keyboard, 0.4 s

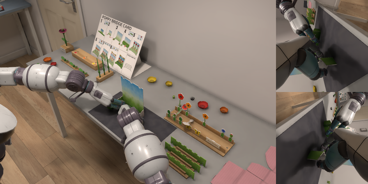R -41 894 879, 51 71 49, -69 -1 73, 26, tips 21 35 153, 30 81 154, 5 81 154. L -154 893 992, 51 70 50, -72 2 70, 26, tips 22 -34 153, 30 -81 155, 5 -81 154. Base. Camera 922, -3 64 77, 100 4 0

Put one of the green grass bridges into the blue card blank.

R> a12 r28 s18 e4 L> a19 r27 s12 q4 x1
